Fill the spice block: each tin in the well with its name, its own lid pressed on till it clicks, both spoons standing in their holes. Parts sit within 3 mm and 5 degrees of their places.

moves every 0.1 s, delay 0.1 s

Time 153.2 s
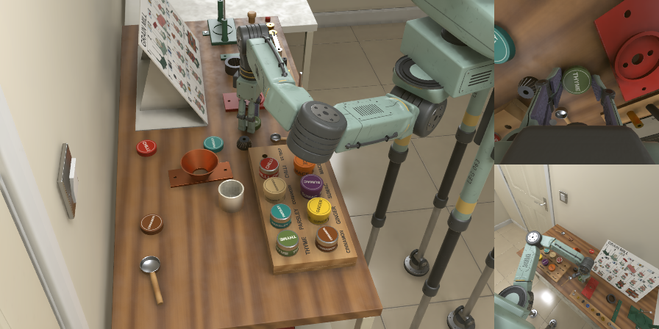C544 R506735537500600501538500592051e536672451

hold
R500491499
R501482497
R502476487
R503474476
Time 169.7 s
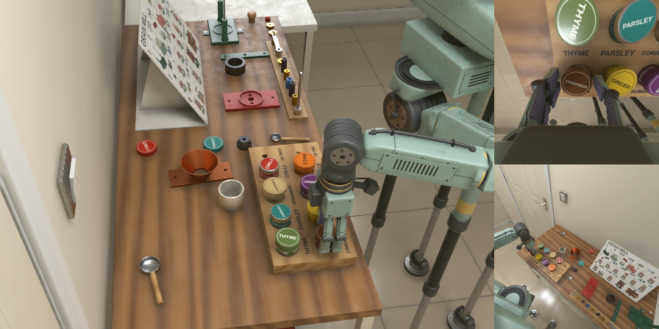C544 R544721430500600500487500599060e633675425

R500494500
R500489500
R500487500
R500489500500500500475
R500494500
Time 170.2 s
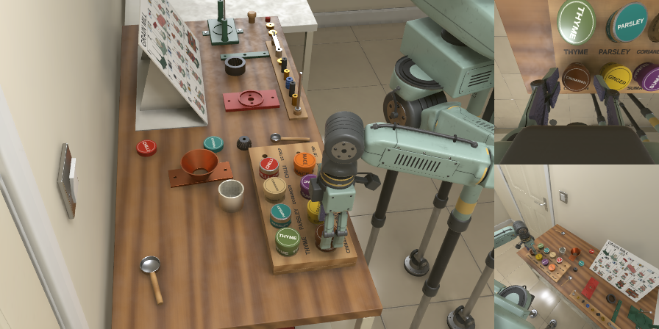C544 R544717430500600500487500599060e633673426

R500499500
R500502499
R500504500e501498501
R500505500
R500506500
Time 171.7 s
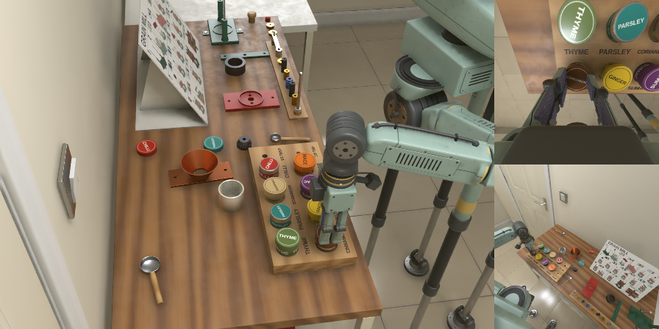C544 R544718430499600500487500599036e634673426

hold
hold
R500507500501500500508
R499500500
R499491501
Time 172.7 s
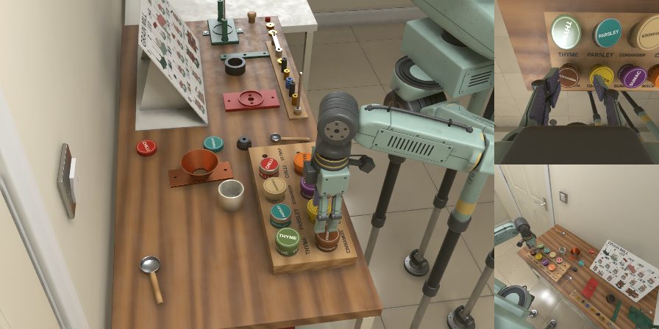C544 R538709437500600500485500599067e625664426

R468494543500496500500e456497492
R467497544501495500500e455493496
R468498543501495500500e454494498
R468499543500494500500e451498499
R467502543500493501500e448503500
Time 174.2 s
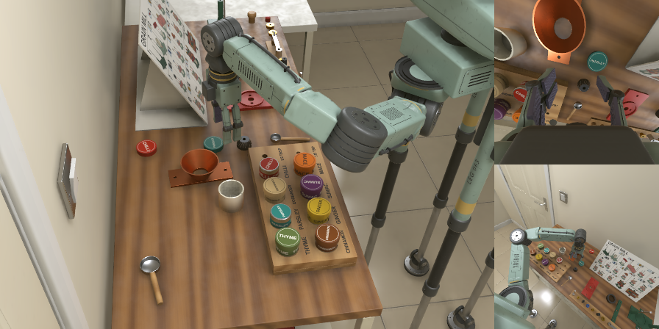C544 R487715508500600500455500590070e546667443

R485524518500499501500e483508512
R493519508e492509503
R498515502e497507499
R500508499501500500500e501503498
hold
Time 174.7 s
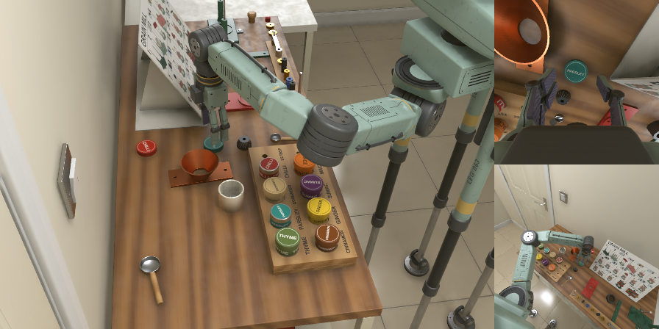C544 R482725515500600500454500589070e541671446

hold
hold
R500506500
R500512499
R500516499499500500500
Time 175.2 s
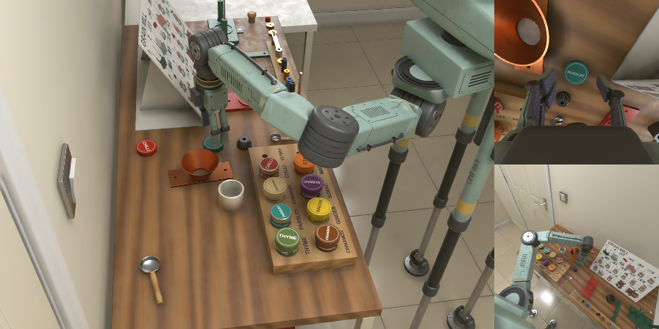C544 R482727515500600501454499589070e541672446

R500515500
R500512501
R500509500500500500470
R500506500
R500503500
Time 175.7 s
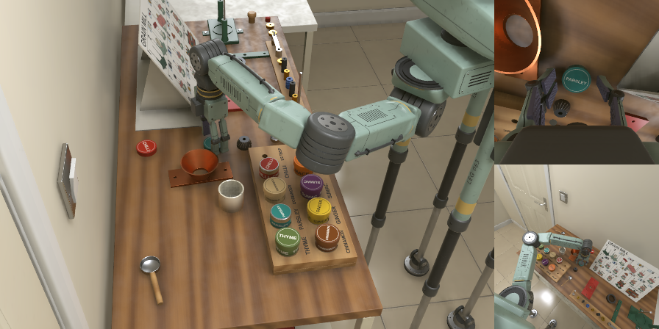C544 R482734515500600500454500589068e540675445

hold
hold
hold
hold
hold
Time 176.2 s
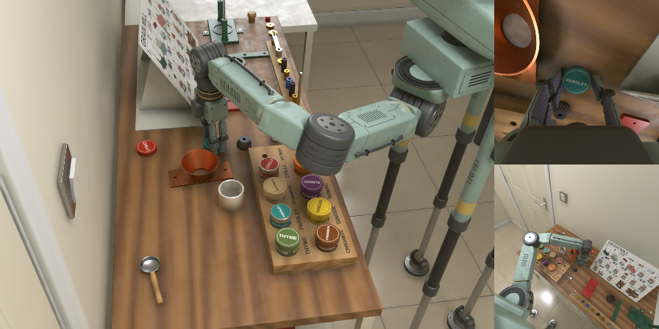C544 R482734515500600500454500589051e540675445

R501492500
R502483498e505490499
R509476493501500501500e512486494
R517473487501501501500
R525474479501501500500
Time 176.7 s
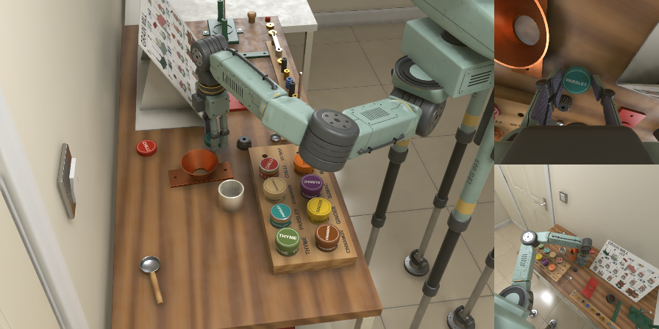C544 R484726513499600500454499589051e545670442

R530476472502502500500
R531480468502503500500e541496474
R531482464502503500500
R528485462502503501500
R527487459503503501500
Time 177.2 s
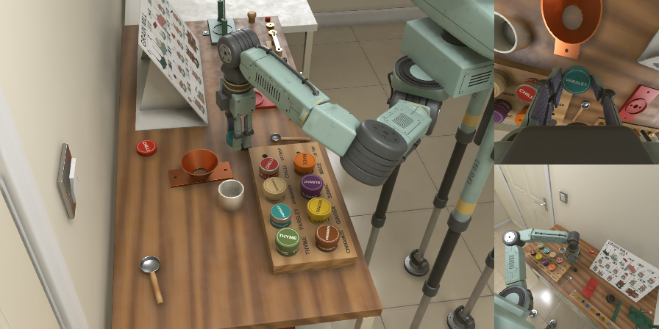C544 R500715496497600504458495591051e567670428

R525489457503504500500e544513479
R523490456503504500500e542514483
R519492455503504501500e541513487
R516493453503504501500e544502492
R514495453503503500500e539500495
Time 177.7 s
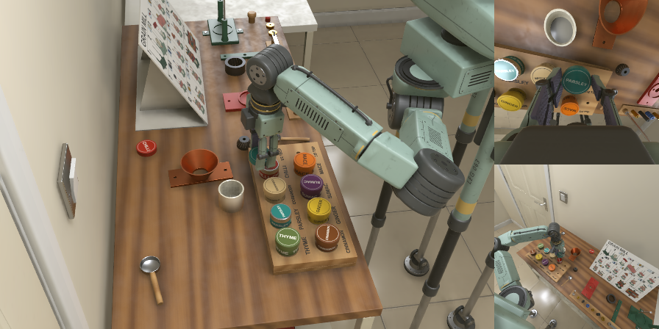C544 R512709472495599511465488593051e591676419

R512497452502503500500e535498498
R508500452501502501500e529495501
R505503455501501501500e521501500
R502508464500501500500e511508498
R499513474500501500500e505511497
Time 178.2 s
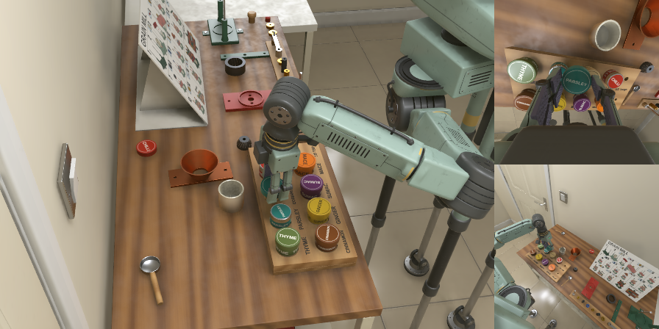C544 R517709447495599515469484594051e604677418

R499514486
R499512496
hold
R500502501
hold
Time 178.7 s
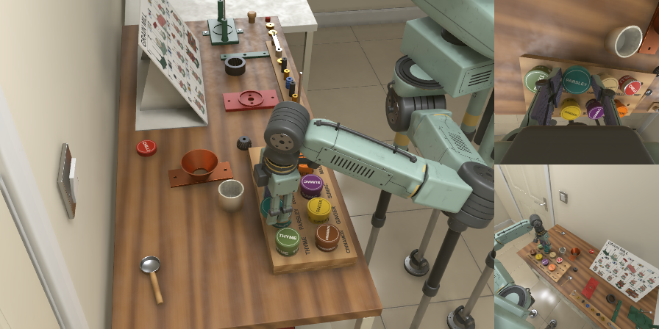C544 R516714442495599515470484594051e605680418

hold
R506502502
R511504503
R512505503
R509505503500500499500
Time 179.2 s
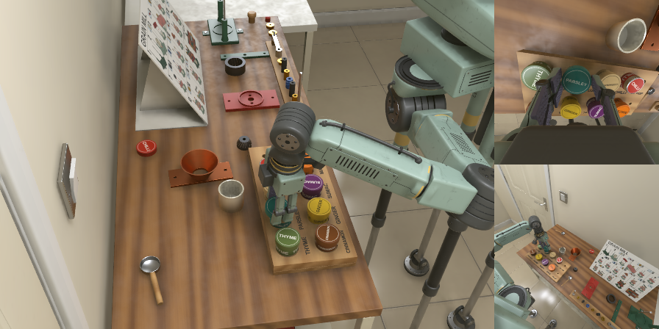C544 R520716443495599515470484594051e609682418

R505504502
R502504501
R500504500
R499503500
R499501502
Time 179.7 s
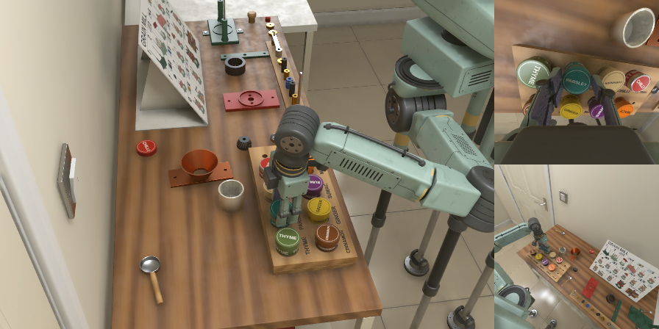C544 R521718444496599515470484594051e609683417

R499501503499501500500
R499501503496501499500
R500501502493500498500e496486503
R500502502492500497500
R499503501492500498500
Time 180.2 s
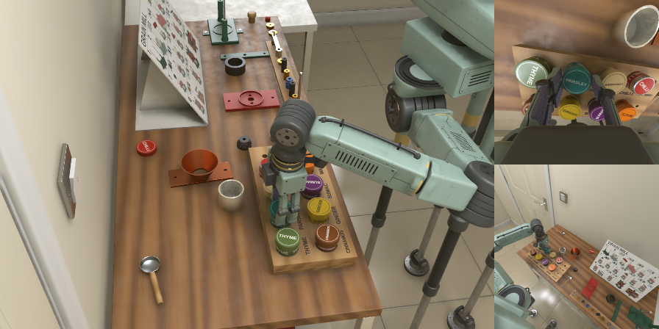C544 R521719445498600506470494595051e607679418

R500503500494500498500
R500502500497500499500
hold
hold
R500504500
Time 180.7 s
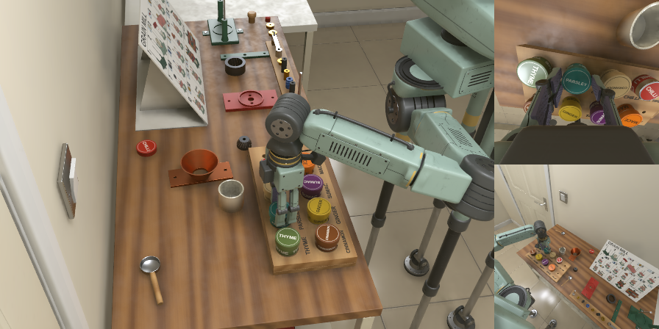C544 R521719445500600500470500595051e606677419

R500507500
R500508500
R500511500
hold
hold
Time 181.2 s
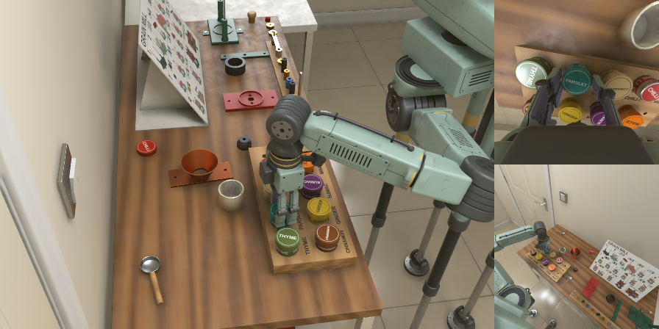C544 R521721445500600500470500596051e606677418

hold
R500504499
R500501499500499499510
R500500500
R500500500500500500500
R500499500
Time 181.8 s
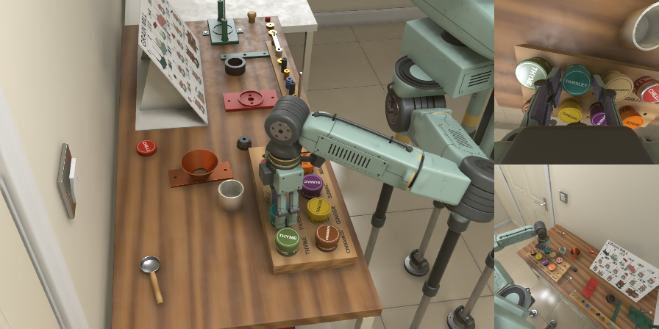C544 R521721445500600500469500595060e606677418

R500498500
R500491500
R498482502500500500509e497488503
R489476509e485482505
R478475517500501500500e472482506
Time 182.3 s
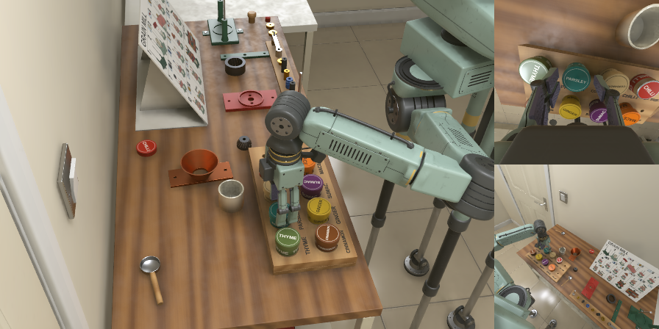C544 R520715446500600500470500595064e603673420

R467480526500502500500e460483507
R461486531500502500500e454485509
R458492533500502500500e451488512
R458495533500502500500e451492514
R457497534500503501500e452494517
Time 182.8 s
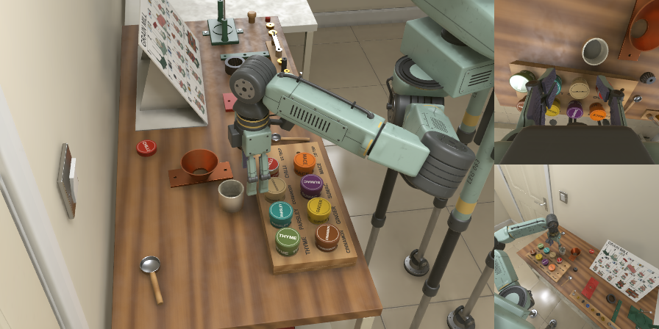C544 R501707461501600500473500596070e578666426

R458499533500503501500e454496519
R457501534500503501500e453498522
R456503534500503501500e454500524
R458505532500503501500e457502526
R457506533500504501500e457504529
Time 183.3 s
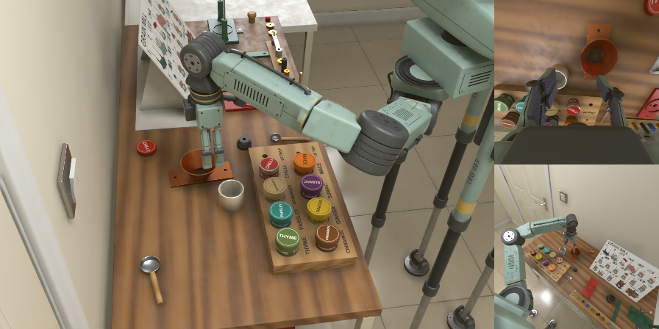C544 R478707480501600500478500598070e553665439

R457507533500504501500e458505532
R457509534500503501500e460507535
R458511532500502501500e463509537
R459513532500502501500e465511539
R460517531500502501500e467513540
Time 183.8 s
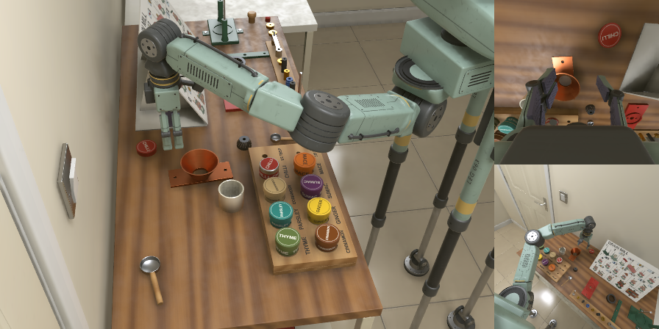C544 R455711498501600500484500599070e531669460

R463520528499502501500e473514539
R472523521
R480525515500501501500
R489522506
R496515501
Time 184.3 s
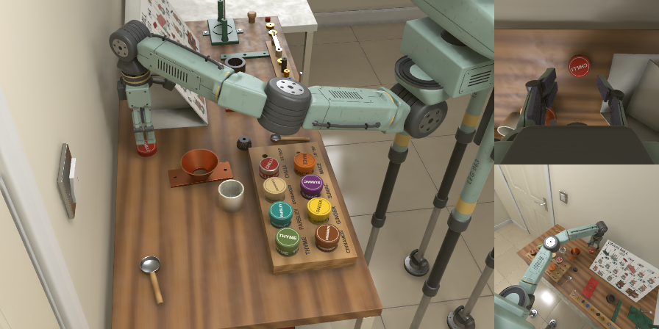C544 R440722511501600500487500599070e520676474

R500507499
hold
hold
R500507500
R501513501500500501500
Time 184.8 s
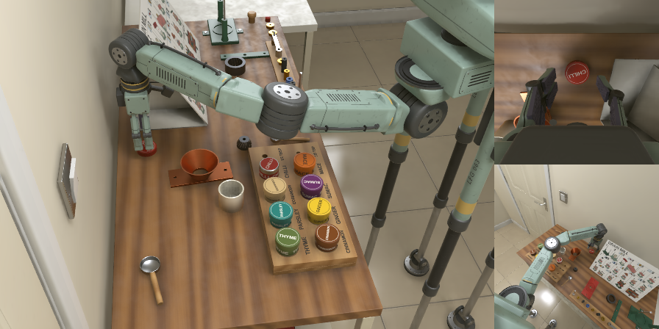C544 R439725511500600500487500599070e520678473

R501516500
R500516500
R500513500e500503498
R500510500500500500471
R500505500
